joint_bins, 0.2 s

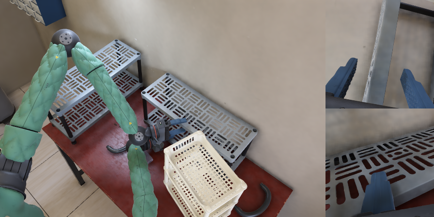R joints 84 -20 -109 79 3 -75 -79, 706 532 43, 91 38 -18, 40 -91 9, 0. L joints -33 120 11 130 -11 -69 38, 750 463 233, 97 23 0, 0 0 -100, 66. Torso joints 506. Camera 624 -231 1234, 3 62 -78, 100 -5 0

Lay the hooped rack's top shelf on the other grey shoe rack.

128 128 128 128 128 128 128 1 128 128 128 128 128 128 128 68 128
